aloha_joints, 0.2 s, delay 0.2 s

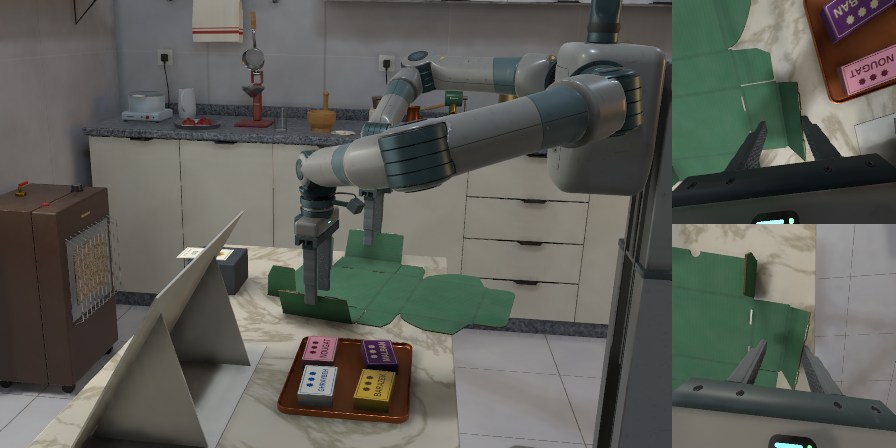R joints 92 34 -117 113 -99 63 -91, 533 -151 63, 1 4 -100, -16 -99 -4, 63. L joints 80 44 -98 101 -99 75 -132, 597 248 64, 0 -4 -100, 16 99 -4, 64. Torso joints 772. Base. Camera 341 1572 595, 16 -95 -28, -99 -17 2
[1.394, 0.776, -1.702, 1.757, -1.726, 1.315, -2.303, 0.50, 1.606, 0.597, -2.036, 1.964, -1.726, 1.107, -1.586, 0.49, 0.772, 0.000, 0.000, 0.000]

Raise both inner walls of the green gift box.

[1.382, 0.753, -1.722, 1.754, -1.771, 1.320, -2.270, 0.30, 1.588, 0.563, -2.051, 1.938, -1.740, 1.125, -1.570, 0.30, 0.772, 0.000, 0.000, 0.000]
